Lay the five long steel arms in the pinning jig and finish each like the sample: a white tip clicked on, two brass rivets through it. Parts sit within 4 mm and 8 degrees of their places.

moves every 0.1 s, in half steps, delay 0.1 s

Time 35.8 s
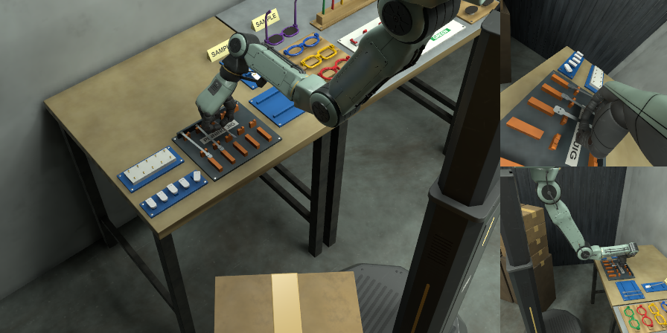C550 R461828566504600502416505446000t522547628i525564630m508553578r487551570e538764521

hold
R500508502500506500500
R500516502500508500500
R502520500500506500500
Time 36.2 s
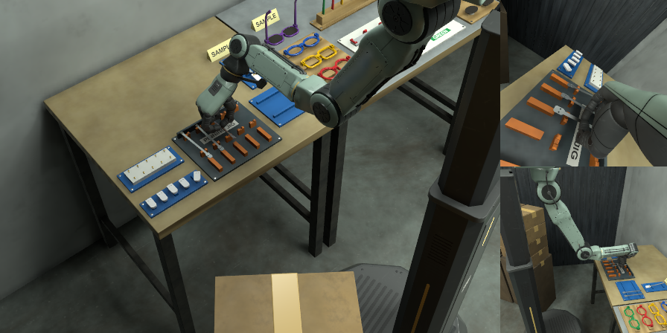C550 R461829566504600502415504448000t522547628i525564630m508553578r487551570e538764521

R500516500
R500510500t500501500i500499500
Rt500499500i500501500
hold
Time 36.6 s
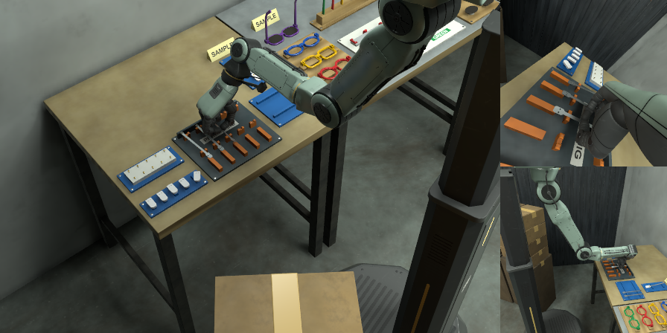C550 R461831567504600502414504450000t522547628i525564630m508553578r487551570e539764521

Rt500498500i500501500
Ri500501500
Rt500496501i499504500
Rt500494501i499507500m500499503r500499503
